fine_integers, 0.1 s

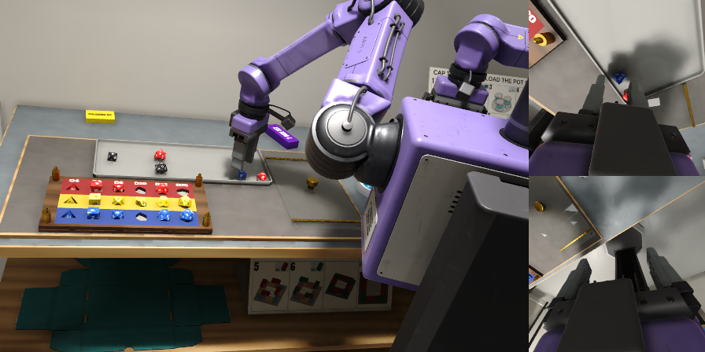R 358 18 1113, 0 0 -100, 0 -100 0, 94. L 421 420 917, 0 1 -100, 94 -34 -1, 39. Base. Camera -661 319 1519, 86 3 -50, 15 -97 19
35795,1846,111349,-31406,2,22,9400,42119,42020,91744,-25667,-17958,-30,3919,0,0,0

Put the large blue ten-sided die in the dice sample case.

35750,1915,111353,-31408,1,19,9400,42615,41680,91368,-25076,-18890,-95,3919,5,-1,-3
